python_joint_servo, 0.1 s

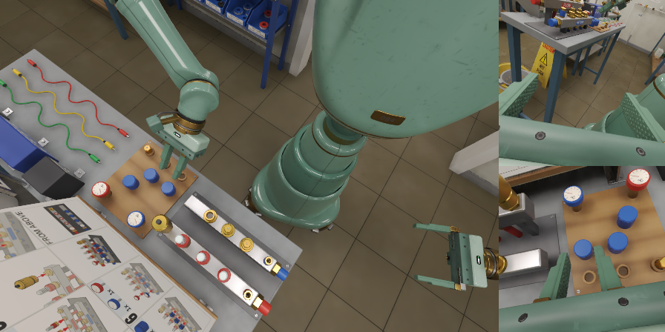R joints 29 78 -91 119 1 -66 -43, 307 -424 92, 62 -24 -74, -36 -93 0, 32. L joints 7 30 -19 57 147 -99 92, 326 214 54, 7 -97 -21, -99 -8 6, 110. Torso joints 490. Base. Camera 485 -210 673, -38 -5 -92, -26 96 6
right.servo_j([0.502, 1.358, -1.589, 2.070, 0.025, -1.153, -0.747])
right.gripper.move(0.032)
left.servo_j([0.122, 0.527, -0.337, 0.994, 2.568, -1.724, 1.607])
left.gripper.move(0.110)
torso.move(0.490)
base.move(0.000, 0.000, 0.000)

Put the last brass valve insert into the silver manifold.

right.servo_j([0.437, 1.439, -1.613, 1.984, -0.171, -0.995, -0.637])
